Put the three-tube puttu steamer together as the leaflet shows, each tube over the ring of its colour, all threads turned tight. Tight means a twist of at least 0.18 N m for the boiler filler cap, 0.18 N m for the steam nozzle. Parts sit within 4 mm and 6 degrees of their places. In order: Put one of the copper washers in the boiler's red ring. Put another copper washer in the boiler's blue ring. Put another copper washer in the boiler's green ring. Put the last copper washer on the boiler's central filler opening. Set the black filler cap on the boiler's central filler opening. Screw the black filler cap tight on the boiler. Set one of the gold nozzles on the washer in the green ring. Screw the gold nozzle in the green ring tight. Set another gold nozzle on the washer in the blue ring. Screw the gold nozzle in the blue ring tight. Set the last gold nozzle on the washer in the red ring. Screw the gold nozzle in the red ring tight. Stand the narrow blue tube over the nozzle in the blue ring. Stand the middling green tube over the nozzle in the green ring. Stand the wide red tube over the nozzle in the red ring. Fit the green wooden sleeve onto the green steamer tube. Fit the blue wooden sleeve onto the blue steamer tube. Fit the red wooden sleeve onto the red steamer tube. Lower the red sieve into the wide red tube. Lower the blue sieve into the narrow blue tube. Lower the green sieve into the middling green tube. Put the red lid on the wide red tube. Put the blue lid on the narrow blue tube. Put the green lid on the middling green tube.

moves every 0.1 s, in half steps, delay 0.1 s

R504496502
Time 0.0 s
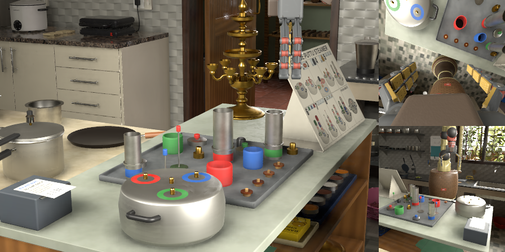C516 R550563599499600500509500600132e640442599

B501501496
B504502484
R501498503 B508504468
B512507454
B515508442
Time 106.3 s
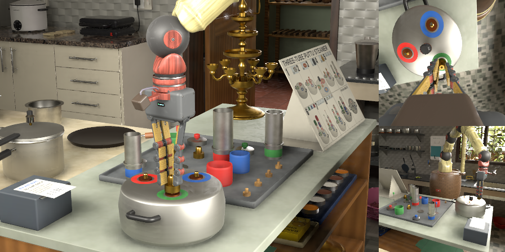C516 R485605552500600500573500432016e570479575

R505502502500558500523
R505502502500532500500
hold
hold
hold
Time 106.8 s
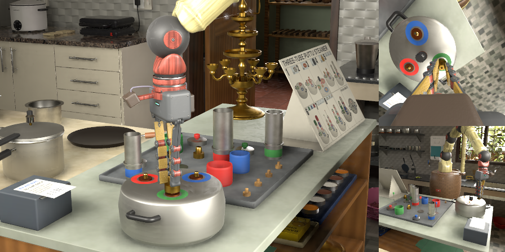C516 R485605552500600500545500411018e570479575

hold
hold
hold
R504494500500502500500
hold
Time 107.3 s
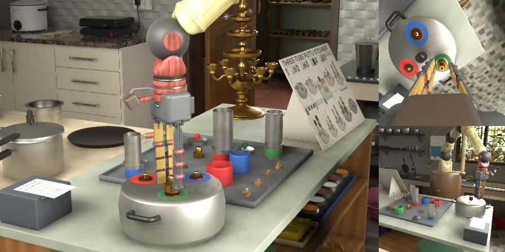C516 R485606552500600500545500411039e570479575

hold
hold
hold
R502508501
R502518501500492500500
R504514502500454500500
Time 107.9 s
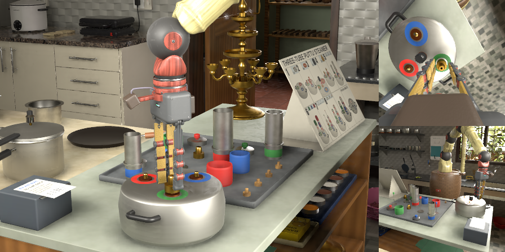C516 R486607552500600500545500411039e570479575

R504502502500414500500
R504496500500394500500
R504496500498390499500
R504496502498390499500
R501496503498390499500
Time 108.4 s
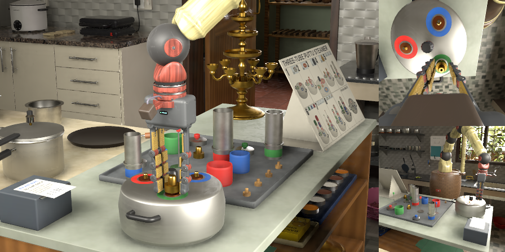C516 R486609552500600500593500463039e569480574

R502496501498390499500
R504496502499392502500
R504496502499392502500
R504494500500390500500
R502496501498390499500
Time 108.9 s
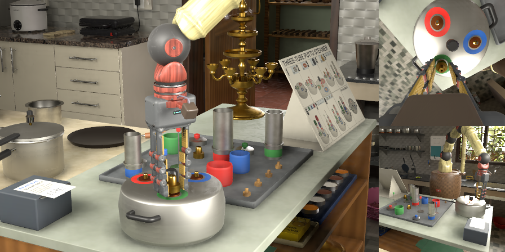C516 R486609552500600500580500559039e570480575

R502496501498390499500
R502496501500390500500
R502496501500390500500
R504496502500390500500
R504496502500390500500
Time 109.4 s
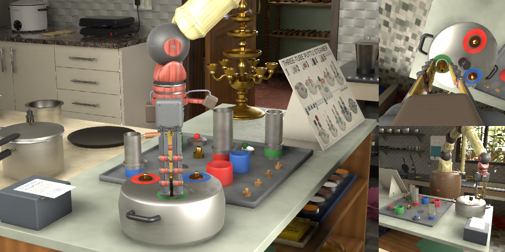C516 R485609552500600500491500600039e569480575

R504496502498392499500
R504496502498392499500
R502496501500390500500
R503496499500390500500
R503496499500390500500
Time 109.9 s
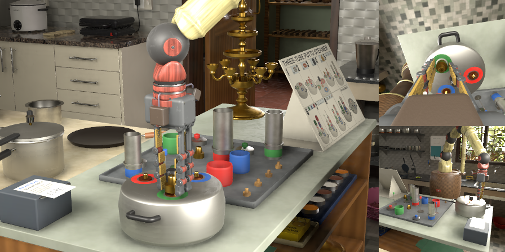C516 R485609552500600500411500545039e569480575

R504496502498390499500
R504496502498390499500
R504496502498390499500
R504496500499390502500
R504496500499392502500
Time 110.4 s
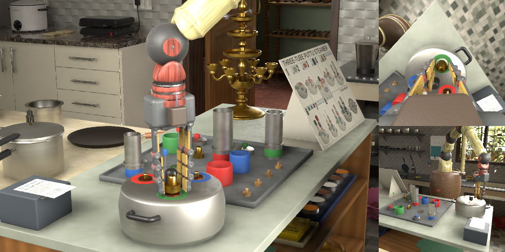C516 R485609552500600500415500448039e569481575

R504496502500392500500
R502496501498394499500
R502496501498412499500
R502496501500436500500
R504496502500466500500
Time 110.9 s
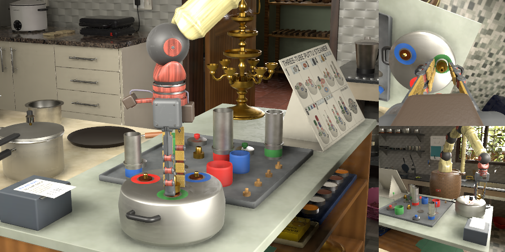C516 R485609552500600500493500400039e569481575

hold
hold
R502496501500500500486
hold
hold
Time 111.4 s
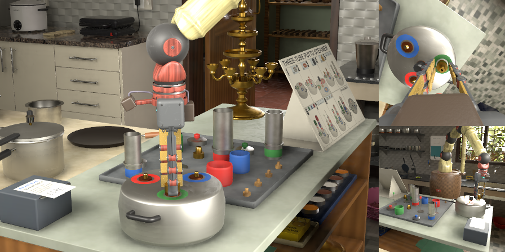C516 R485609552500600500508500400039e569481575

R504496500
hold
hold
hold
hold
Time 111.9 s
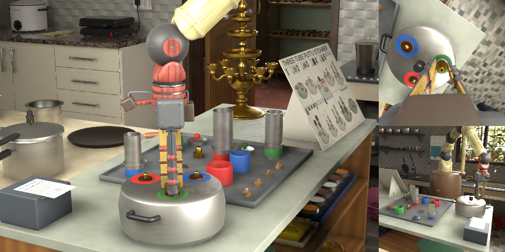C516 R485609552500600500508500400030e569481575

R504496502499500502495
hold
hold
R504496502500546500500
R504496502500592500500
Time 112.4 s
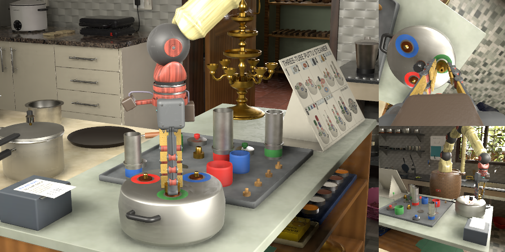C516 R485609552500600500508500400030e570480575

R504496502500608500500
R504496502500608500500
R504496502502610501500
R504496502502610501500
R504496502502610501500
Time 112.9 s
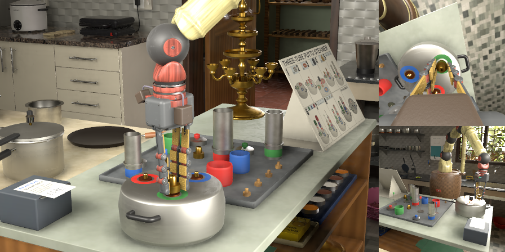C516 R485609552500600500425500434030e569481575

R504496502500610500500
R504496502500610500500
R504496502502610501500
R504496502502610501500
R504496502502610501500
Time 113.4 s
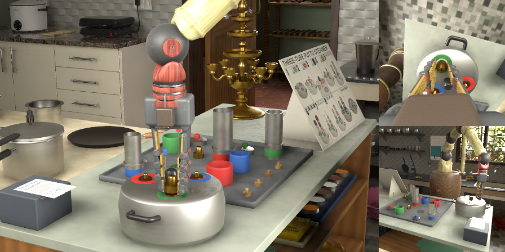C516 R485609552500600500404500530030e569481575

R504496502501610503500
R504496502502610501500
R502496501504610502500
R502496501504610502500
R502496501504610502500
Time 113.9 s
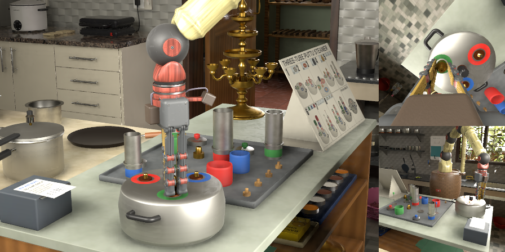C516 R485609552500600499475501597030e569481575

R502496501502610501500
R502496501502610501500
R502496501503610499500
R502496501503610499500
R502496501503610499500
